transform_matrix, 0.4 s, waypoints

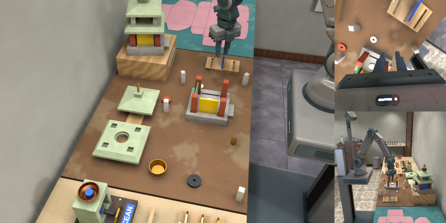R 439 -165 168, 0 1 -100, -80 -60 0, 25. Base. Camera 383 860 873, 18 -67 -72, -96 -26 0
matrix: 0.602 -0.798 -0.004 0.439 -0.798 -0.602 0.005 -0.165 -0.006 0.000 -1.000 0.168; gripper: 0.025
base: 0.000 0.000 0.000

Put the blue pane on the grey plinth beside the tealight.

matrix: 0.177 -0.984 -0.002 0.435 -0.984 -0.177 0.002 -0.266 -0.002 0.002 -1.000 0.159
